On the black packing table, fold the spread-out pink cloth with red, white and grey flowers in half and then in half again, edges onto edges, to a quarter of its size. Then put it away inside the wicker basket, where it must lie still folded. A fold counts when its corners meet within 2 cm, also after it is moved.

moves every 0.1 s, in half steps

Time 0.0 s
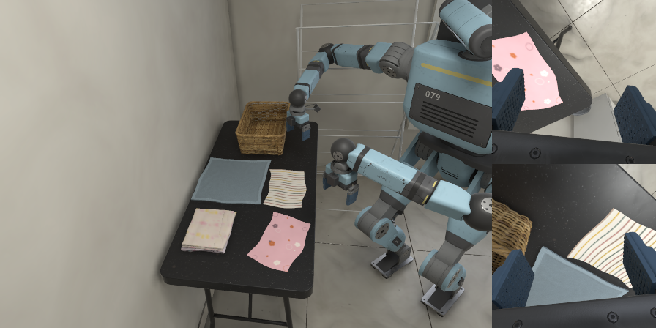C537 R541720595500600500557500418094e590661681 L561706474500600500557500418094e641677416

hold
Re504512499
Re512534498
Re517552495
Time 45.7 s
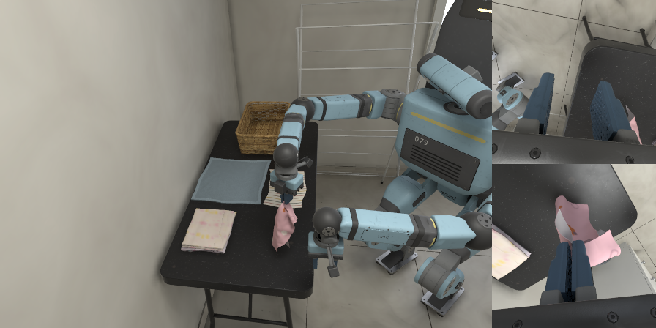C537 R516701466500600500578500437002e541670561 L538720414500600500402500518041e637689411

R497472464500468500500
R498482478500480500500
hold
hold
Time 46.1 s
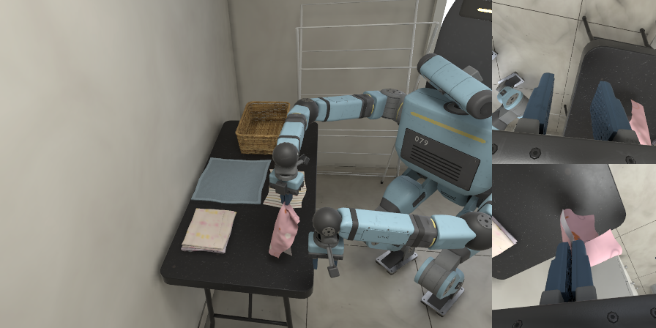C537 R515697461500600501586500449002e543669555 L538720414500600500402500518041e637689411

hold
hold
hold
R500500500
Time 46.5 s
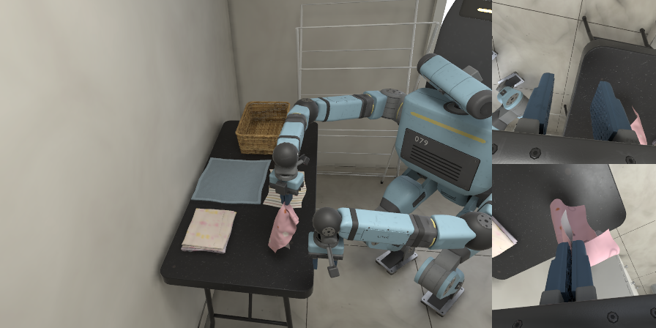C537 R515697461500600500586500449002e543669555 L538720414500600500402500518041e637689411

hold
hold
hold
R501522492
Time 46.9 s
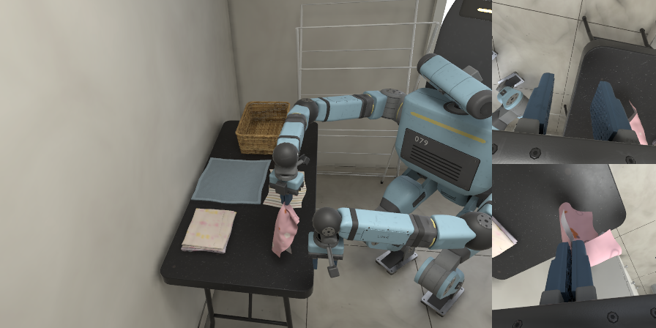C537 R515697461500600500586500449002e543669555 L538720414500600500402500518041e637689411

R503546484
R505558488500498500500
R508554501498496500500
R511550517498496500500
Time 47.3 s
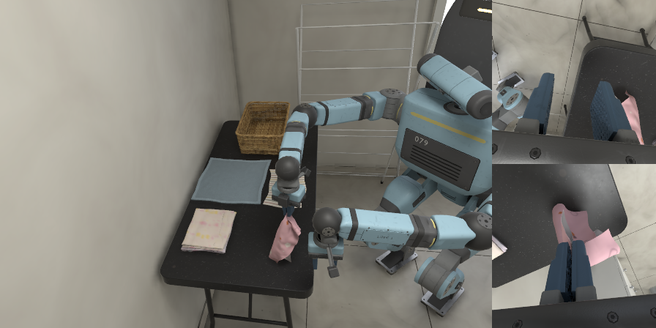C537 R517709459500600500587500451002e542674555 L538720414500600500402500518041e637689411

R514544531500494500500
R515540539500492500500
R517538541500492500500
R517536543500492500500
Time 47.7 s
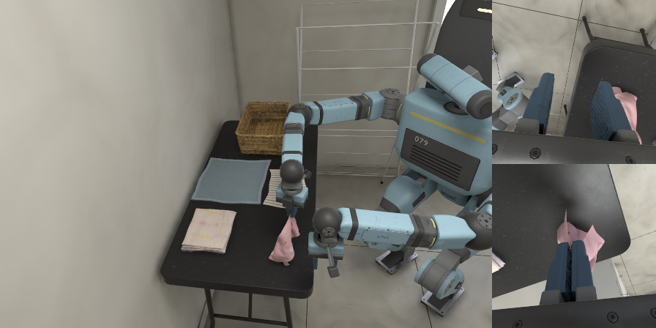C537 R521719468500600500590500456002e538679565 L538720414500600500402500518041e637689411

R517536543500492500500e488510549
R515536545500494500500
R515534545500494498500
R515534545500492498500
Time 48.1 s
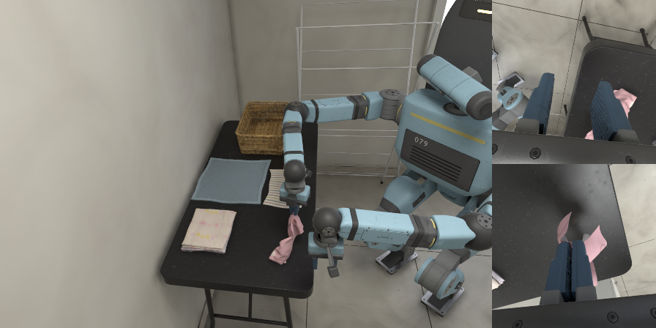C537 R524726478500600500592500461002e536682576 L538720414500600500402500518041e637689411

R513534545502492500500
R513536545502494500500
R513536545500494500500
R511538545500494500500
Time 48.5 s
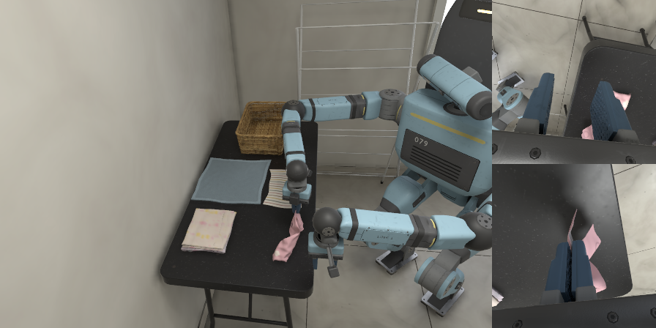C537 R527734488499600500594500465002e535686587 L538720414500600500402500518041e637689411

R509538543500494498500
R507536539
R505530535500498500500
R504516520500498500500
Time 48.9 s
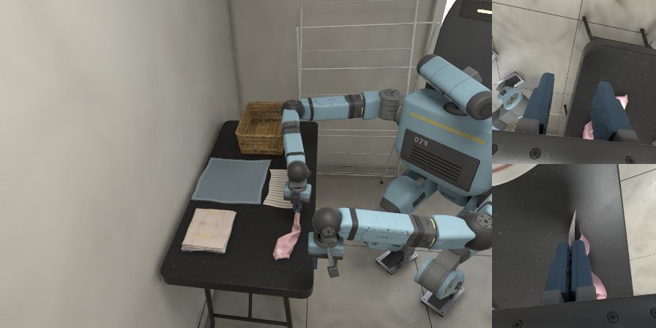C537 R528741496500600500595500468002e535689596 L538720414500600500402500518041e637689411

R502504506
hold
hold
hold
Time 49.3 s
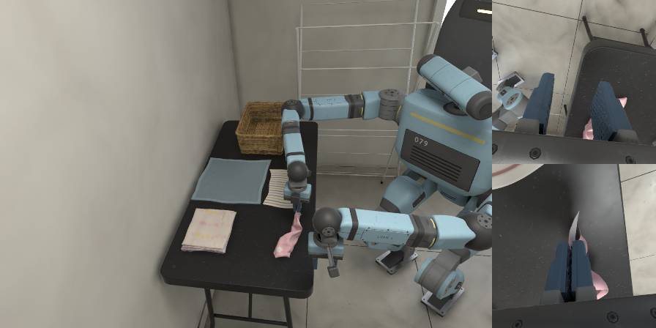C537 R528742497500600500595500468002e535690596 L538720414500600500402500518041e637689411

hold
hold
R495472488500502500500 L512500497
R488444475500506500500 L526500496
R489428467500508500500 L535500493
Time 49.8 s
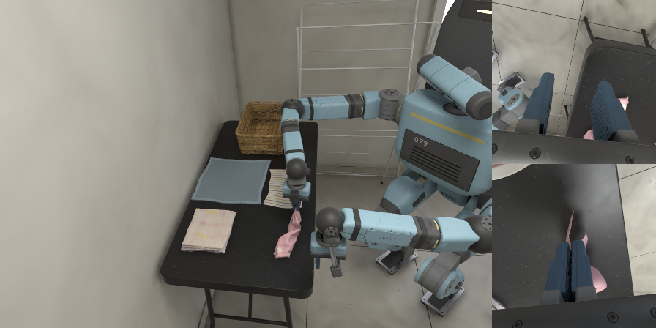C537 R527736494500600500594500466002e535687594 L541720414500600500402500518041e639690407

R485424467500508500500 L535500493
R483422465500508500500 L535500493
R483422461500510502500e505458460 L537500493
R483426455498510502500e507456456 L539500493
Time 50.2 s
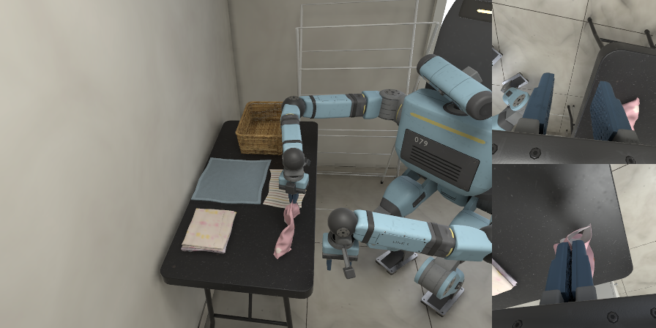C537 R524719486500600500591500460002e535679585 L549720412500600500402500518041e646692400

R480432448494508504500e508464448 L539500493
R477442438492508503500e510476445 L539500493
R473450430490508505500 L539500493
R474456426487508507500 L537500493
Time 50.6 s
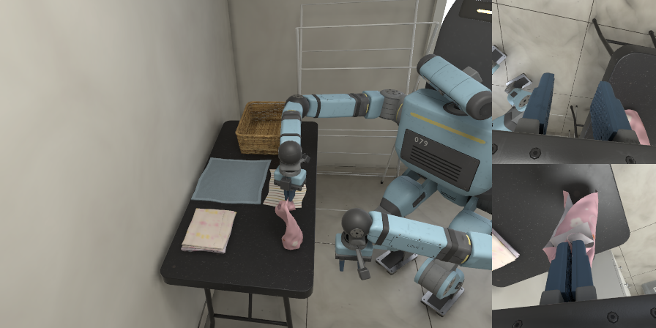C537 R519706474498600495589500454002e538673572 L556720411500600500402500518041e654694393

R474462424487508509500 L537500493
R474468420485506509500 L535500495
R474472416483506511500 L531500494
R475482414481506511500 L522500496
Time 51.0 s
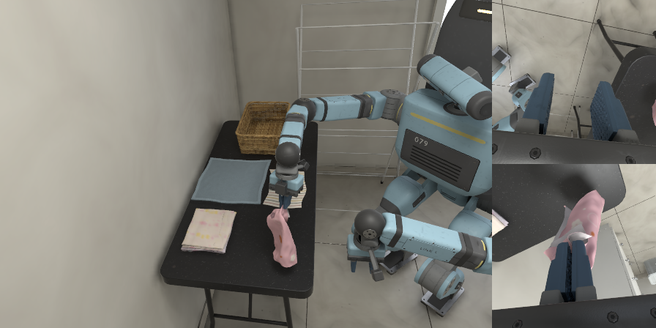C537 R513697455491598484586500449002e542670557 L565720409500600500402500518041e660695388

R477492412481506513500 L516500497
R481504410481504515500 L508500499
R483514408479504514500 L504500498
R483524412479504514500
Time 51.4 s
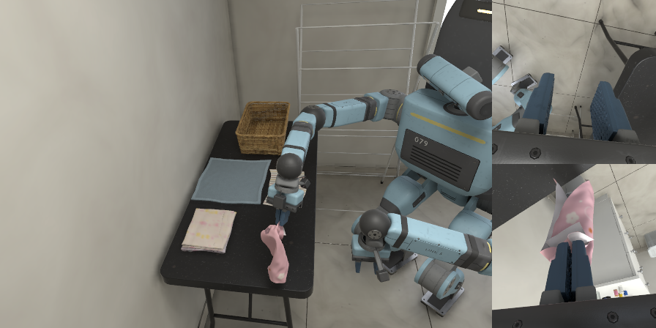C537 R508697435481594470584500446002e549671542 L567720409500600500402500518041e662696387

R484536419479502514500
R487556437483502511500
R491574459489502507500
R496582480494500506500
